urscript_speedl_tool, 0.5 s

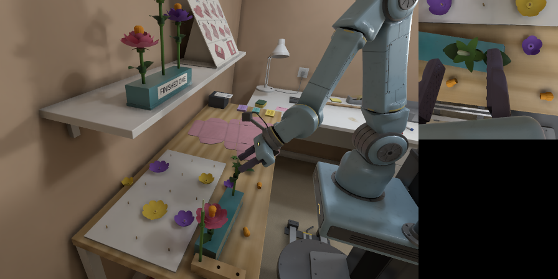R 118 363 538, -70 71 7, 10 0 99, 46. Base. Camera 535, 3 50 87, 100 -6 0

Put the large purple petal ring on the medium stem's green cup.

speedl(in_tool([0.026, 0.012, -0.076, -0.01, -0.04, 0.11]), a=5)
rq_move(91)
set_base([0.000, 0.000, 0.000])
